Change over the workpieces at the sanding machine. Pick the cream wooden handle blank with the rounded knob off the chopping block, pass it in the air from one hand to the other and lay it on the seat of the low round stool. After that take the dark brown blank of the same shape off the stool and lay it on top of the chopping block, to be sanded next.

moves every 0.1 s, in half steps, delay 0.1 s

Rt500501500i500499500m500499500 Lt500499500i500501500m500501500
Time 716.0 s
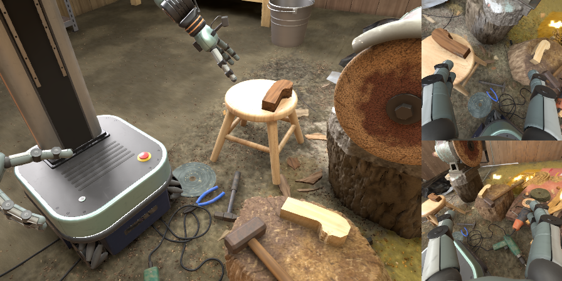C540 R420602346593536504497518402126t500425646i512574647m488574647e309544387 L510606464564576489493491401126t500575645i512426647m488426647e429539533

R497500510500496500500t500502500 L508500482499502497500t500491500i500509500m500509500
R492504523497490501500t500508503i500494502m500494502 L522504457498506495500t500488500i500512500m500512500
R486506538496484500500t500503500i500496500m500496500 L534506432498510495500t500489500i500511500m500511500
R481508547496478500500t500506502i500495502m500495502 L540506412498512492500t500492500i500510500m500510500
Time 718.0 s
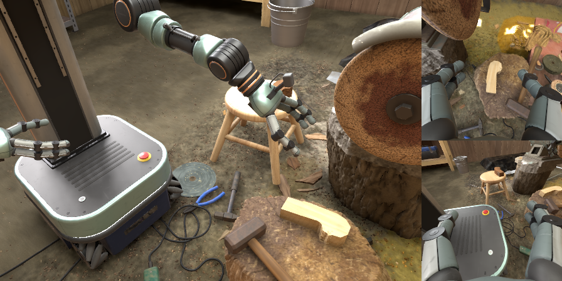C540 R397610396570534562566500425122t500430645i512569647m488569647e307542399 L544611385568564464453500412095t500556646i512444646m488444646e447560461

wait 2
L500498500
L500498500
hold
L499496502
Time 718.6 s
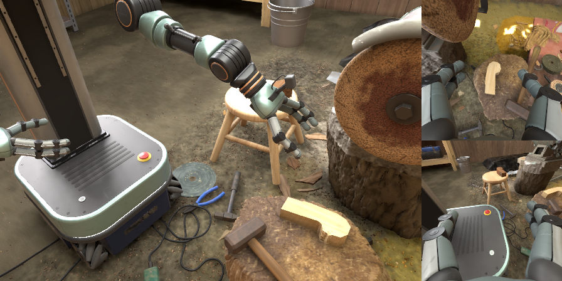C540 R396610396570534563567500426122t500430645i512569647m488569647e307542399 L545611384567564464453500412095t500556646i512444646m488444646e448560459

hold
hold
hold
R499502502 L500502500
R499510502e497510501 L500510500e500512500
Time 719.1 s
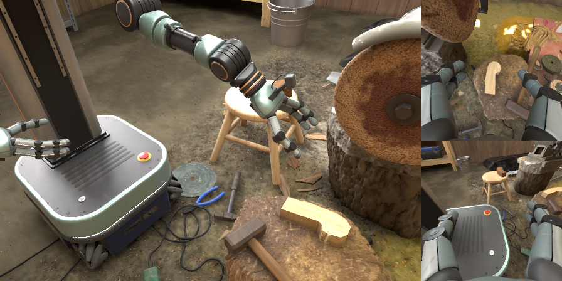C540 R396610396570534563567500426122t500430645i512569647m488569647e307542399 L545611384567564464453500412095t500556646i512444646m488444646e448560459

R499522502e497522501 L500520500e500526500
R500534500e497534501 L499532502e500538500
R500542500e500540500 L499542502e500540500
R500552500e506548501 L499552502e503542499
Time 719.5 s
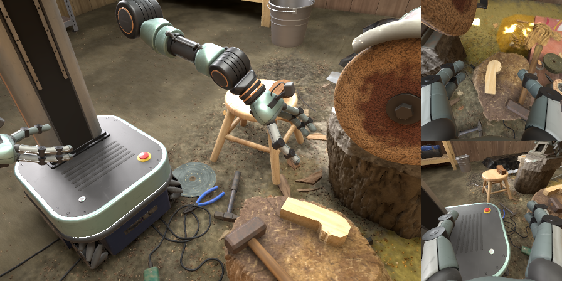C540 R396616396570534563567500426122t500430645i512569647m488569647e307546399 L545616384567564464453500412095t500556646i512444646m488444646e448564459

R499550502e505546503 L502550501e503542499
R499544502e502544501 L500544500e501542498
R500540500e499540502 L500538500e500542500
R500538500e497540501 L499536502e498542499
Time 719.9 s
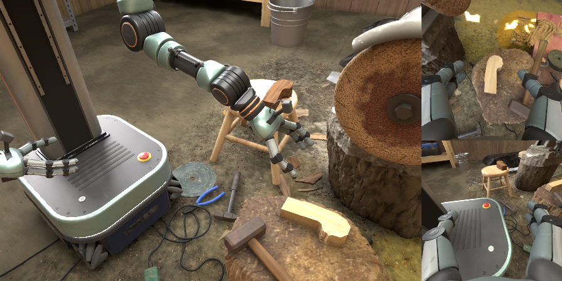C540 R396627396570534563567500426122t500430645i512569647m488569647e308556399 L545627384567564464453500412095t500556646i512444646m488444646e449573459

R500540500e497542501 L499540502e500544500
R499542502e497542501 L499542502e500544500
R499542502e499542502 L500540500e500542500
R499542502e500542500 L500540500e500542500
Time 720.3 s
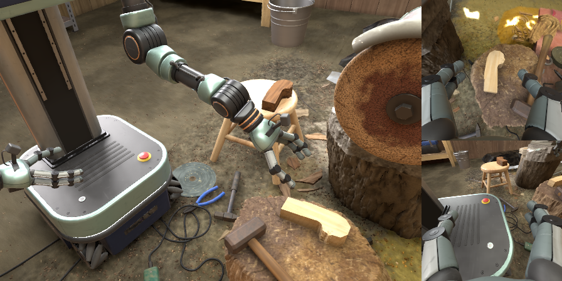C540 R396636396570534563567500426122t500430645i512569647m488569647e308565399 L545636384567564464453500412095t500556646i512444646m488444646e449582459

R500540500e500542500 L500540500e500542500
R500538500e498540499 L499540502e500542500
R500540500e500542500 L499540502e500542500
R500540500e500540500 L500540500e500542500
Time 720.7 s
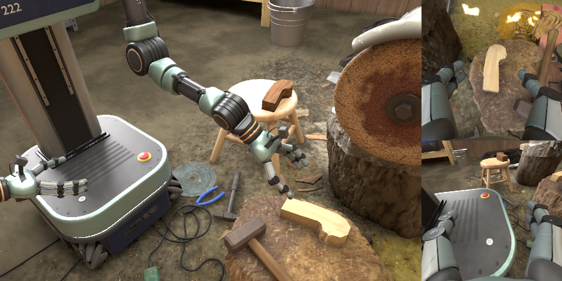C540 R396645396570534563567500426122t500430645i512569647m488569647e308574399 L545645384567564464453500412095t500556646i512444646m488444646e449591459

R500542500e499542502 L500540500e500542500
R500540500e499540502 L500538500e500542500
R499538502e497540501 L499536502e500542500
R499530502e493536501 L499530502e497542501
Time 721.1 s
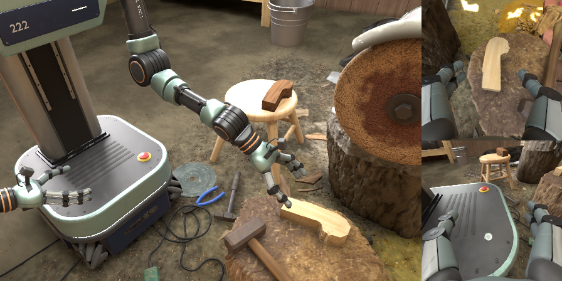C540 R396654396570534563567500426122t500430645i512569647m488569647e308583399 L545654384567564464453500412095t500556646i512444646m488444646e449600459

R500518500e491524500 L500516500e497532501
L500506500
hold
hold
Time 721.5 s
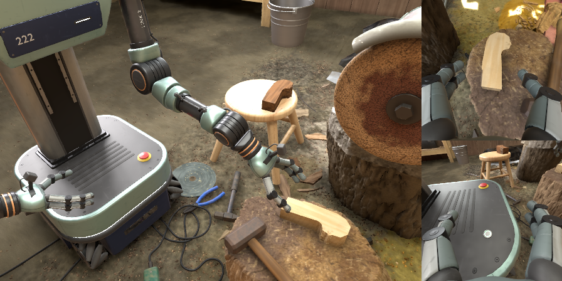C540 R396657396570534563567500426122t500430645i512569647m488569647e307589399 L545657384567564464453500412095t500556646i512444646m488444646e448607459

hold
hold
L509522496t500494500i500505500m500505500
L518546489
L523556488i500505500m500505500
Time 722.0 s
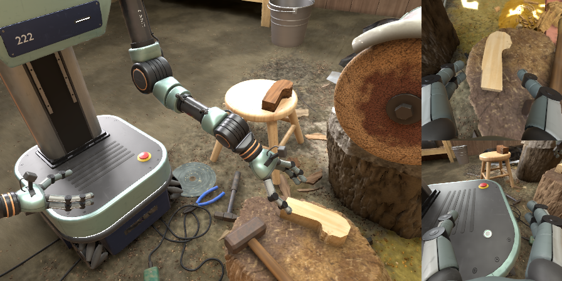C540 R396657396570534563567500426122t500430645i512569647m488569647e307589399 L546660383567564464453500412090t500554646i512447646m488447646e449606459

L520552488i500505500m500505500
L517542491i500505500m500505500
L513532493t500499500i500505500m500505500
L506516497500502500500t500497500i500505500m500505500
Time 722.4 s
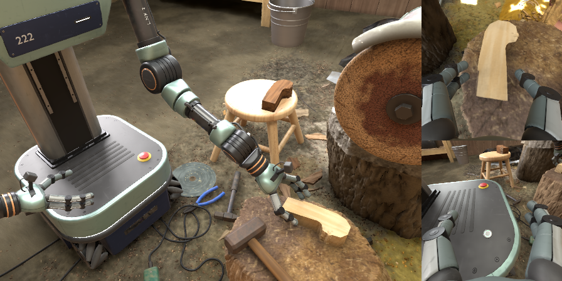C540 R396657396570534563567500426122t500430645i512569647m488569647e307589399 L550671381567564464453500412081t500551646i512452646m488452646e457604454

Lt500497500i500505500m500505500
L500498500t500496500i500505500m500505500
Lt500497500i500505500m500505500
Lt500497500i500505500m500505500
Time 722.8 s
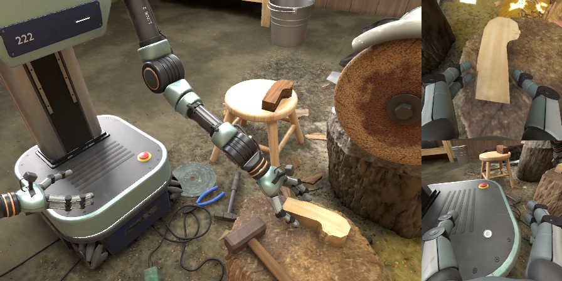C540 R396657396570534563567500426122t500430645i512569647m488569647e307589399 L551672381567564463452500412072t500547646i512458646m488458646e459603453

Lt500497500i500505500m500505500
Lt500496500i500505500m500505500
Lt500495500i500505500m500505500
Lt500495500i500505500m500505500
